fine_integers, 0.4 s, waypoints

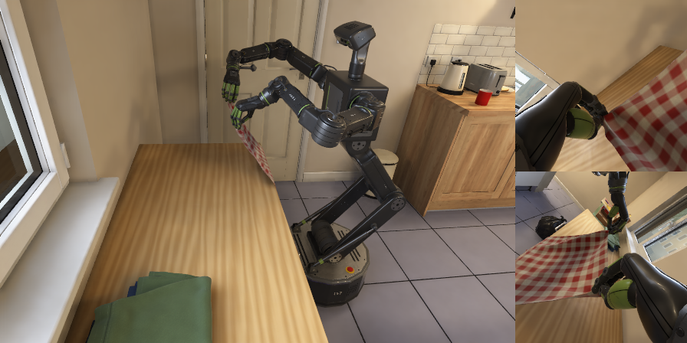R 537 -179 1072, 18 25 -95, 0 97 26, 0, tips 14 56 118, 22 46 122, 3 59 127, -13 50 122, -28 52 109. L 536 119 1072, 26 -3 -97, -96 9 -26, 0, tips 12 -52 119, 21 -54 125, 4 -58 126, -12 -50 122, -28 -52 109. Base. Camera 689 1321 1574, -17 -85 -51, -99 16 5
53707,-17886,107199,301,29384,3857,0,1363,5579,11765,2237,4640,12212,306,5879,12665,-1281,4951,12203,-2804,5158,10915,53565,11930,107234,-19878,21833,-2935,0,1177,-5231,11880,2117,-5356,12501,383,-5837,12601,-1245,-5028,12205,-2758,-5168,10938,0,0,0

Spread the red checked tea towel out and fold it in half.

53375,-17854,107396,298,29331,3852,0,1974,7615,10404,1918,3505,11591,478,4255,11847,-1279,5009,12197,-2797,5156,10916,53238,11964,107421,-19858,21827,-2964,0,2033,-7581,10413,1895,-3355,11453,413,-4595,11980,-1246,-5111,12206,-2747,-5212,10939,-55,40,5
